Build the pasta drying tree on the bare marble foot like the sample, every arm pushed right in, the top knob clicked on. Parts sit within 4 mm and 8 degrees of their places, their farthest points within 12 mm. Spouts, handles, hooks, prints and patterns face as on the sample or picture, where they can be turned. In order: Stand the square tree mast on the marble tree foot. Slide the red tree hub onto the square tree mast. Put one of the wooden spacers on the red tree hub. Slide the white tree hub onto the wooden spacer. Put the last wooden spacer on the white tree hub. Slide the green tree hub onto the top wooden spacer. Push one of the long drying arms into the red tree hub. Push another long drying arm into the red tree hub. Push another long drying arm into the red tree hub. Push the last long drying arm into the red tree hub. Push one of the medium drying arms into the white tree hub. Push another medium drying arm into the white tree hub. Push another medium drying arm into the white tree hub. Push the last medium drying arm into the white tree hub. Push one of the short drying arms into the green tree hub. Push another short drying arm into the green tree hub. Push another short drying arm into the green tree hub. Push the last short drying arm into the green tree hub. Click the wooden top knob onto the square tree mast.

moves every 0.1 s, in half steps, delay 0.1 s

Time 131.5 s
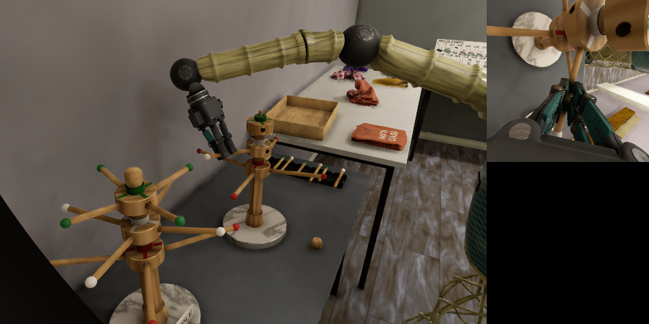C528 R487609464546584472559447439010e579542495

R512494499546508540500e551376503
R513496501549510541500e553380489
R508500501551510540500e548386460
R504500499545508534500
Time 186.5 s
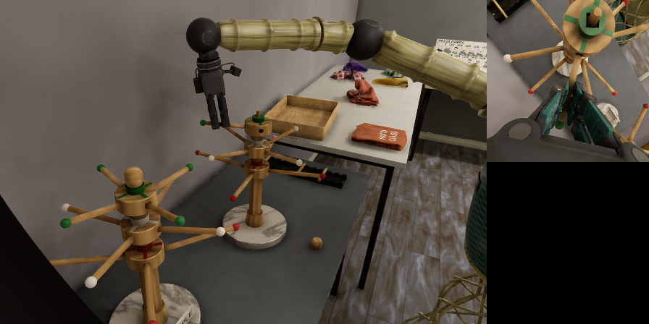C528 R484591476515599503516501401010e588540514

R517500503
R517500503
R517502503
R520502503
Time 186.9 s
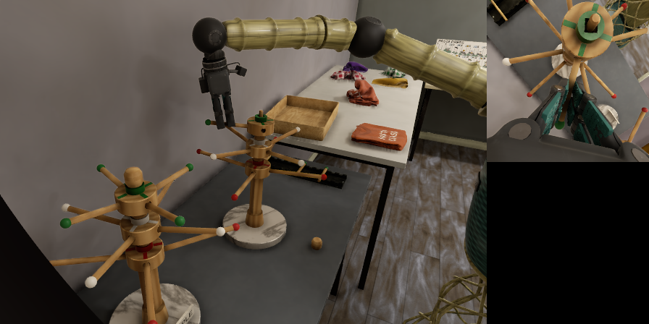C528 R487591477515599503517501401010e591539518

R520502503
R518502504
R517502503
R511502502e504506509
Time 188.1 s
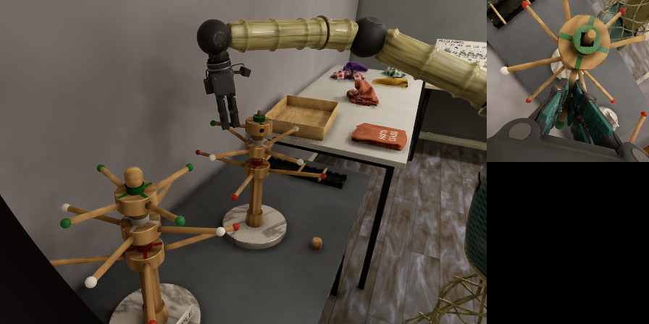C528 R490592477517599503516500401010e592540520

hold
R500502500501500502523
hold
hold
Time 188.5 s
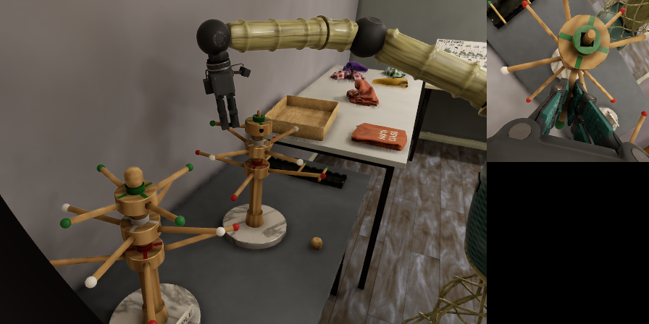C528 R490592477516599503516501401015e592540520

hold
R502492499
R500484500
R502472503500506500500
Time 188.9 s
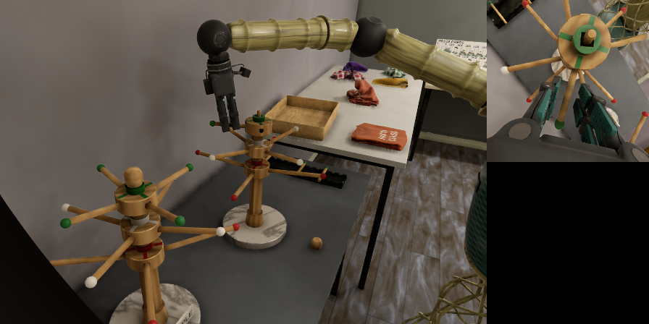C528 R490591477516599504516501401033e592539520

R507460513500512500500
R513458532500524500500e518486519
R522468558499538498500e527492537
R529492581499548498487e540498555
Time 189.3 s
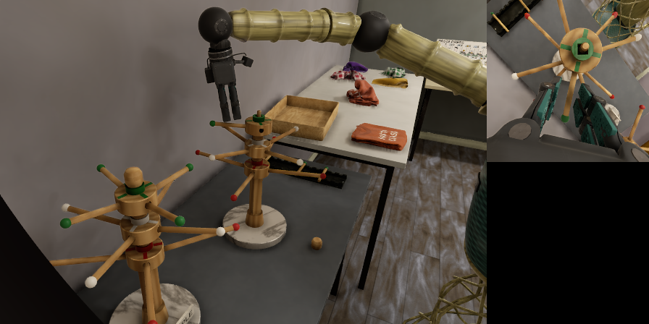C528 R491584481516599502506501400033e595536522

R530516597499554498500e544506564
R530540599499558496500e545520566
R529556598499558496500e541528564
R525570593498556494500e541536560
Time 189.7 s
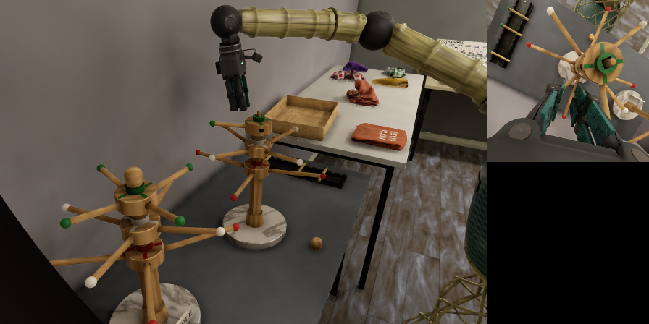C528 R498586500517598494467500406020e604537535

R524574588498552497500e541536557
R524580588498552497500e543538556
R524578584498552497500e542540551
R524582584498552497500e542542548
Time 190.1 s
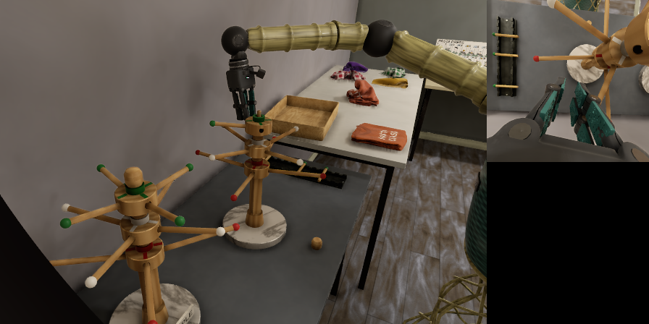C528 R503603521516598486431500427020e613545548

R523582582497548500500e543540546
R525584586497548500500e544542544
R526582584497548500500e546544543
R526580584497548500500
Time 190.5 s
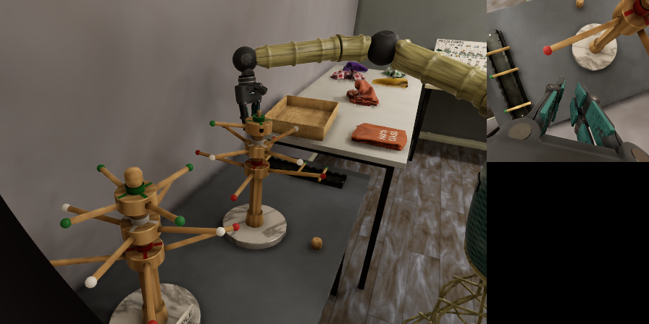C528 R508621539510597478409500458020e622555558

R526580584497546500500
R528580586497544500500
R528576586498542501500e541540530
R530576587498540501500e540542528
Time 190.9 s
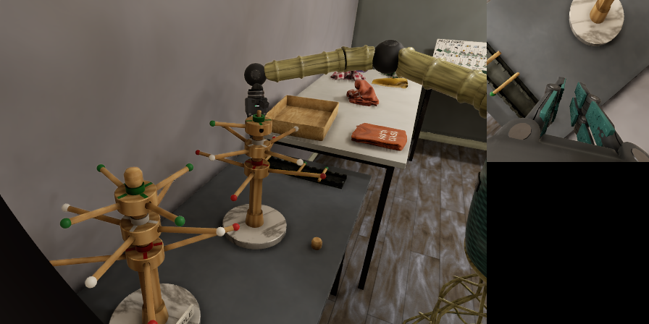C528 R514639559502596473400500493020e631563566

R530574587498540501500e538542525
R532574588498540501500e534544523
R533574590498538501500e531544519
R531570581498532501500
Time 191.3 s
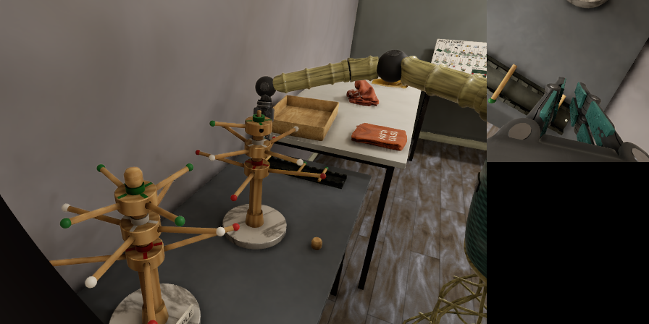C528 R521656578493596472403500524020e640573571

R529564571498528501500
R521552554500522500500
R515534534501514502500
R507516517501506502500
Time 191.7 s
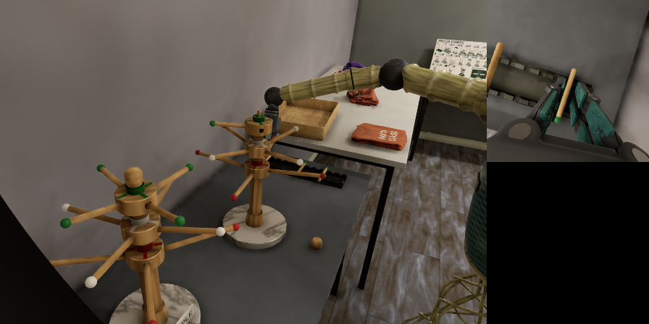C528 R527671594487595472410501544020e644581573

R502504506
hold
R499500498
hold
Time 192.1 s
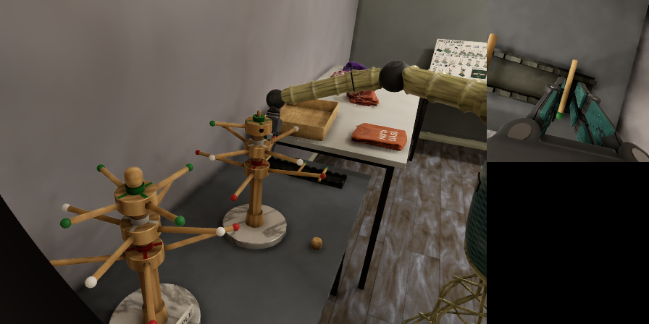C528 R528673597486595473411500546020e644582573

R502504499
R500512497
R500522497
R499532498
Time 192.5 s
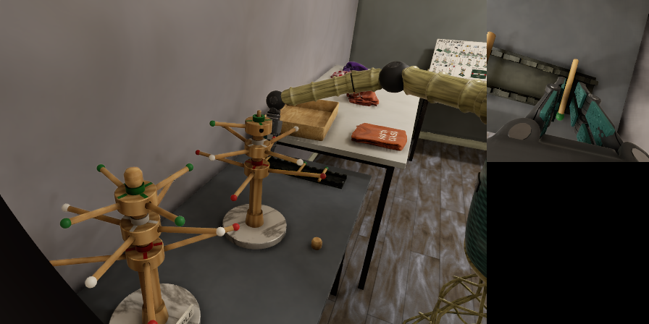C528 R528675597486595473411500546020e644582573

R499534498e492524496
R499524498e498518497
R502512499e500512500
Re498502501
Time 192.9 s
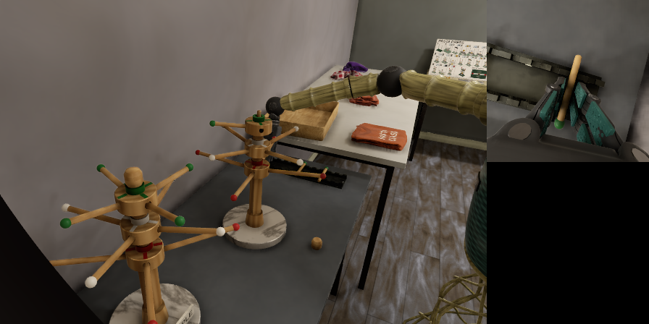C528 R528682597486595473411500546020e643586572

R499500498
hold
hold
R502498499500500500480
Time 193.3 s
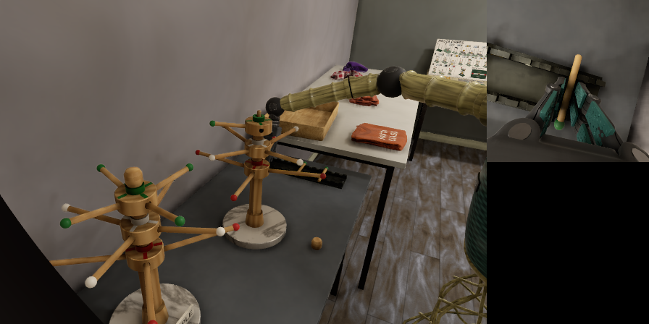C528 R528682597486595473411500546020e643587572

hold
hold
hold
hold
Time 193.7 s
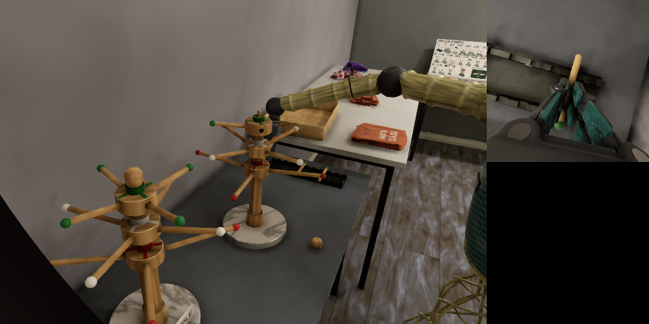C528 R528682597486595473411500546010e643587572

hold
R500490497
R499478496
R497458485502498499500
R493442470502494499500
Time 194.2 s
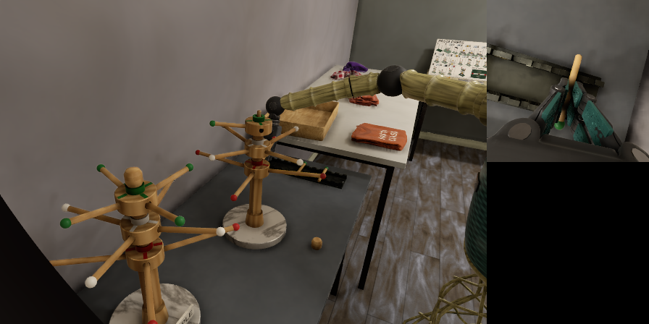C528 R528680596486595473411500546010e643585573

R488430449503490498500e505460504
R484422433503488498500e503452500
R480420421505486496500e495450496
R478418415505484496500
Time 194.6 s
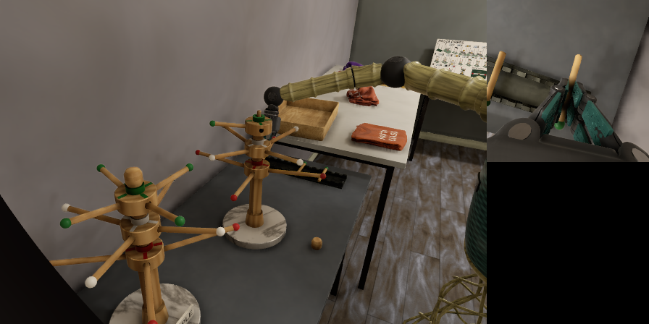C528 R526666586488596474409500541010e645576573

R480420414505482496500
R481418415506480498500
R482418414508478497500e481450484
R481418415508478497500e476452480
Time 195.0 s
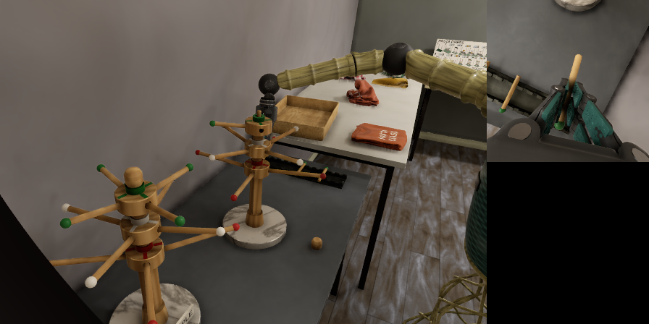C528 R521648568493597478404500528010e642564571

R480418418506478498500e475452479
R479414419504478499500e474454477
R479414419504478499500e471456474
R477414420502480499500e469456471
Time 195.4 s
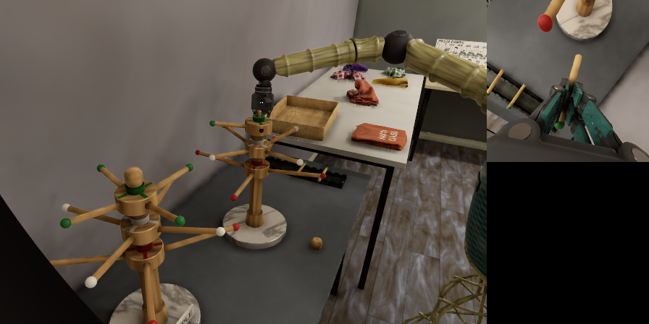C528 R517629550497598483401499511010e637553567

R475416422502482499500e468458469
R476416419500482500500e464460467
R475416417500484500500e464460464
R476418419500486500500e465458461
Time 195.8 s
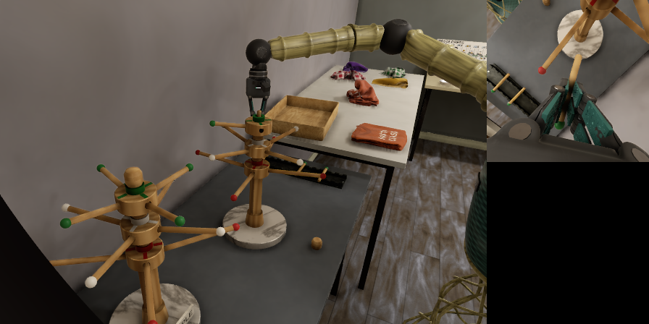C528 R512611532500599484400500497010e630543560

R477426423500488500500e466466463
R482436431499488498500
R488456452499492498500
R492472469500496500500
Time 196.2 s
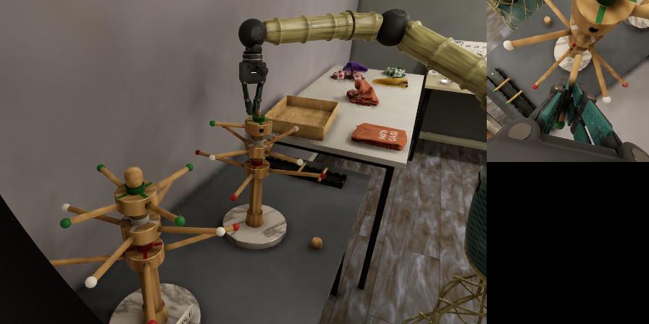C528 R507594515502599484401500487010e623535552

R497486485498498501500
hold
R500500500
hold
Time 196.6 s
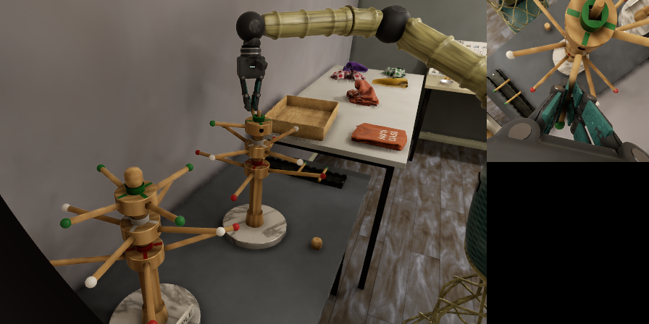C528 R506590511502599484401500485010e621533550

R499500498
hold
hold
R499500498
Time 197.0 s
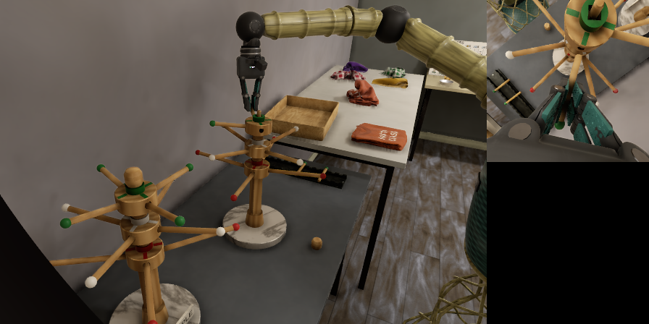C528 R506591511502599484401500485010e621534550

hold
hold
hold
R500500497
R501500492
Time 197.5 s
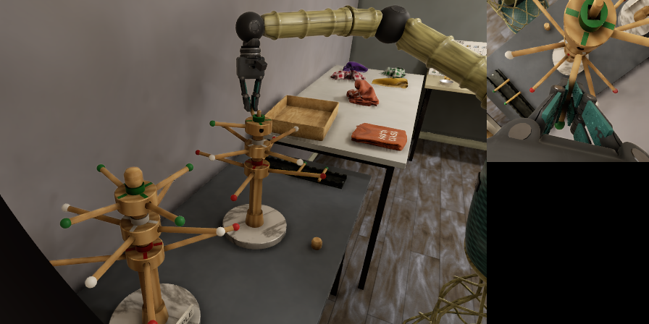C528 R506591511502599484401500485010e621534550

R502500486503500500500
R504500482
R503500480
R501500484
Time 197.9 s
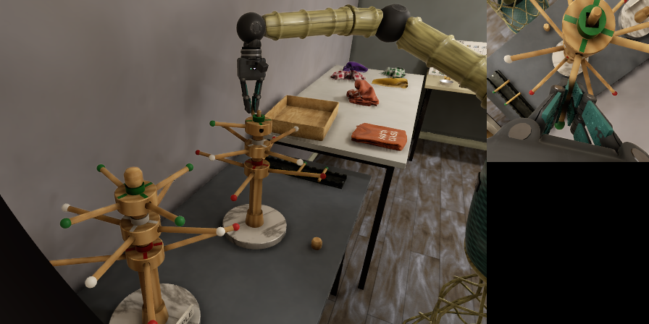C528 R506591508502599485401500485010e621533549

R501500484
R502500482
R503500480
R503502480e496506501
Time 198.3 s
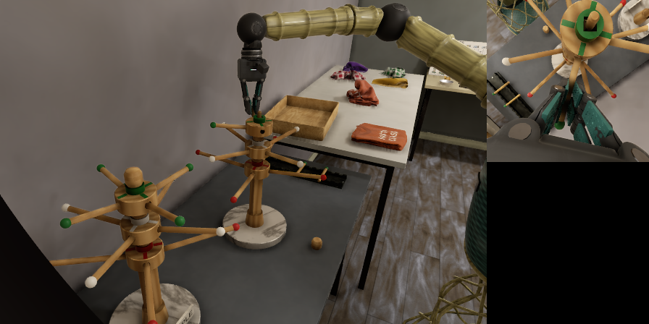C528 R506591505502599485401500485010e620532548

R503502480
R503502480
R503500480
R502500482
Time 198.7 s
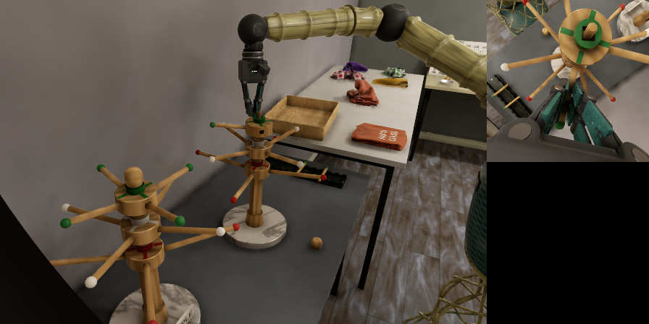C528 R507591502502599485401500485010e620532548

hold
R501500494
R498500501
R497502507
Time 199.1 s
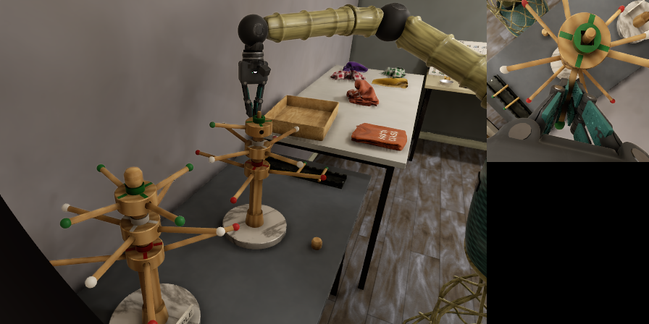C528 R507591500502599485401500485010e620532548

R499502508
R499502508
hold
hold
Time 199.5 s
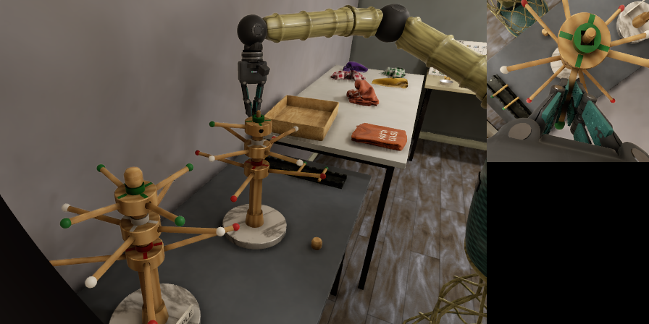C528 R507592502502599484401500484010e620532548

R500500500
hold
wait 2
R500500500500500500523
hold
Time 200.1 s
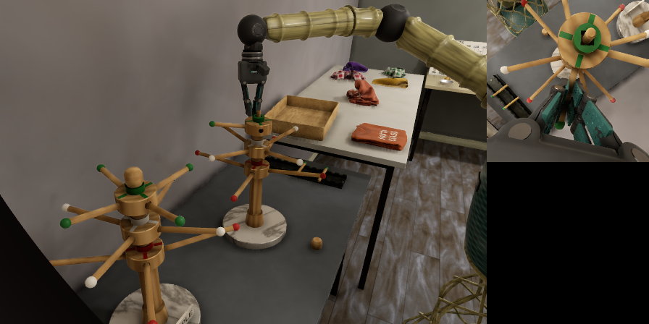C528 R507592502502599484401500485010e620532548

hold
hold
hold
hold
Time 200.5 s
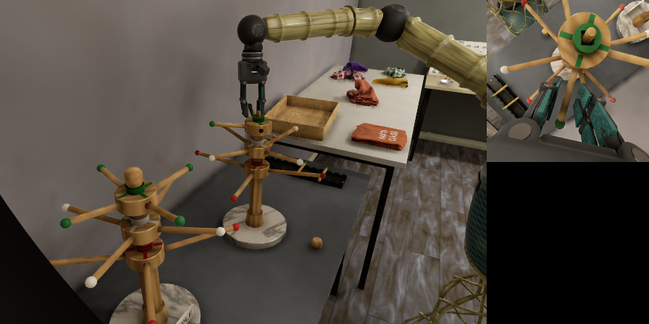C528 R507592502502599484401500485033e620532548

R500494500
R500486500
R504474502
R509462509
R516460523e519490509
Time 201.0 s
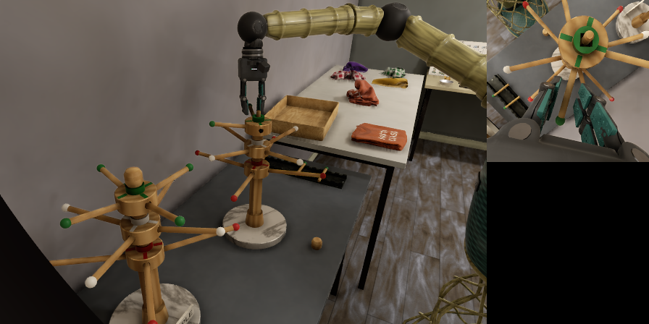C528 R507589502502599484401500485033e620531548

R529466541e532494521
R544486557500500500487e547498535
R552510569e558510547
R556538571499500498500e558524549
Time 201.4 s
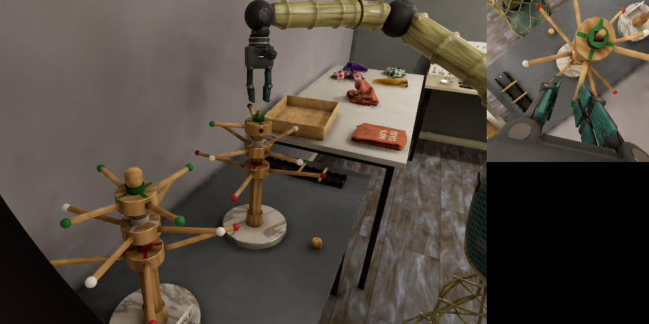C528 R513582511502599485401500485027e628529553

R553560570e558532549
R551576564497500500500e554540547
R549584558497502500500e553540543
R547588555496506498500e548546539
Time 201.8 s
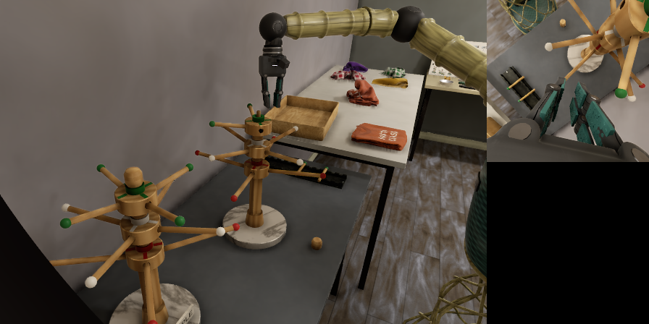C528 R525594526502599483401500485020e641536564

R544588554496508498500e549546536
R543592556494514499500e550546535
R543590553496518501500e553546533
R544590554496522501500e554546530
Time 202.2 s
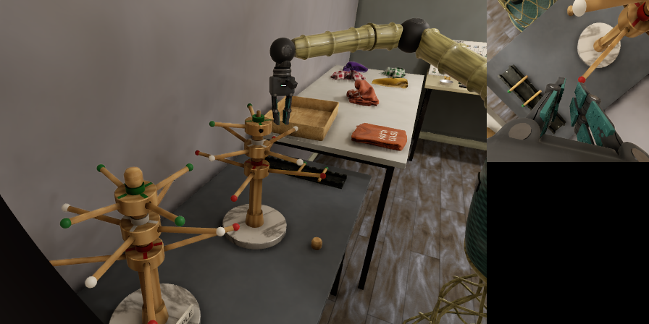C528 R535614539502598480400500492020e652546572

R544588554496524501500e554544527
R545590556494524499500e552542524
R545588556494524499500e552540521
R545588556496526501500e554542520
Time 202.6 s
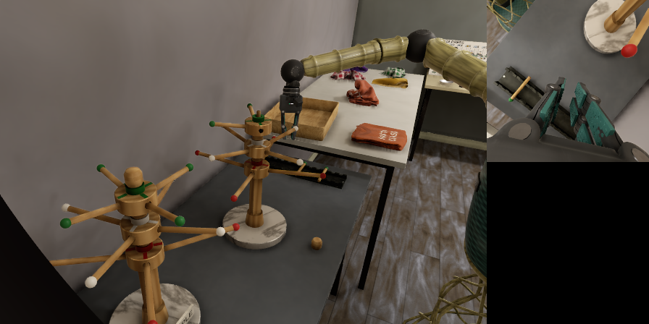C528 R545635551498597476400500509020e664556578

R547588558497526502500e556546519
R547584558497526502500e551542515
R546586560496526501500e551540513
R544580557496524501500e544536510
